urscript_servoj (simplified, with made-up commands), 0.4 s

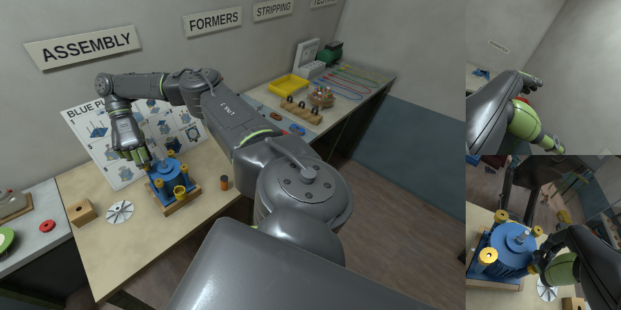R joints 88 42 -99 49 127 -110 -130, 479 -340 977, -6 6 -100, -75 65 8, 0, tips 33 55 111, 23 63 123, 6 61 123, -10 43 56, -22 42 51. L joints 13 109 26 137 43 -73 150, 434 335 1411, 95 -26 -16, -30 -91 -29, 96, tips 15 12 123, 21 -106 124, 4 -106 125, -13 -107 122, -28 -104 102. Torso joints 458. Base. Head -65 45. Camera 57 -73 1428, 30 -64 -71, -91 -43 0
right: servoj([1.5431, 0.7409, -1.7320, 0.8545, 2.2185, -1.9141, -2.2668])
right: rq_move(255)
right: set_thumb([0.033, 0.055, 0.111])
right: set_index([0.023, 0.063, 0.123])
right: set_middle([0.006, 0.061, 0.123])
right: set_ring([-0.010, 0.043, 0.056])
right: set_little([-0.022, 0.042, 0.051])
left: servoj([0.2328, 1.9056, 0.4591, 2.3833, 0.7523, -1.2676, 2.6231])
left: rq_move(0)
left: set_thumb([0.015, 0.012, 0.123])
left: set_index([0.021, -0.106, 0.124])
left: set_middle([0.004, -0.106, 0.125])
left: set_ring([-0.013, -0.107, 0.122])
left: set_little([-0.028, -0.104, 0.102])
set_torso([0.458])
set_base([0.000, 0.000, 0.0000])
set_head([-1.1314, 0.7917])

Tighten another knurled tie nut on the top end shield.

right: servoj([1.5491, 0.7415, -1.7286, 0.8556, 2.2180, -1.9216, -2.2615])
right: rq_move(175)
right: set_thumb([0.017, 0.024, 0.124])
right: set_index([0.023, 0.069, 0.125])
right: set_middle([0.006, 0.070, 0.124])
right: set_ring([-0.010, 0.040, 0.065])
right: set_little([-0.021, 0.041, 0.056])
left: servoj([0.2341, 1.9052, 0.4593, 2.3839, 0.7533, -1.2683, 2.6223])
